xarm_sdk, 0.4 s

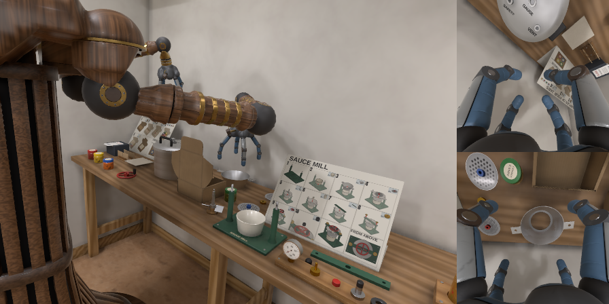R 759 61 962, 4 1 -100, 48 88 3, 183, tips 0 -101 179, 101 0 179, 0 101 179, -101 0 179. L 607 547 1229, 29 17 -94, -93 -18 -32, 69, tips 0 45 179, 45 0 179, 0 -44 179, -44 0 178. Base. Camera -72 -902 1304, 60 76 -25, 80 -60 8
right.set_servo_cartesian([759.1, 60.9, 961.5, 178.6, 1.6, 151.3])
right.set_gripper_position(798)
right.move_thumb(0.0, -101.4, 178.8)
right.move_index(101.5, 0.0, 178.9)
right.move_middle(0.0, 101.5, 178.9)
right.move_ring(-101.5, 0.0, 178.9)
left.set_servo_cartesian([607.3, 546.5, 1228.6, -161.2, 6.2, -77.3])
left.set_gripper_position(302)
left.move_thumb(0.0, 44.5, 178.8)
left.move_index(44.6, 0.0, 178.5)
left.move_middle(-0.1, -44.5, 178.6)
left.move_ring(-44.1, -0.3, 178.5)
base.move(0.0, 0.0, 0.0)

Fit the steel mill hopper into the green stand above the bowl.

right.set_servo_cartesian([776.9, 107.1, 893.3, 180.0, 0.2, 158.2])
right.move_thumb(0.0, -101.3, 178.9)
right.move_index(101.8, 0.0, 178.8)
right.move_middle(0.0, 101.9, 178.8)
right.move_ring(-101.9, 0.0, 178.8)
left.set_servo_cartesian([607.3, 546.6, 1228.5, -161.1, 6.2, -77.3])
left.move_thumb(0.0, 44.5, 179.3)
left.move_index(44.8, 0.0, 178.3)
left.move_middle(-0.1, -44.7, 178.4)
left.move_ring(-44.4, -0.3, 178.6)
base.move(0.0, -0.2, 0.0)
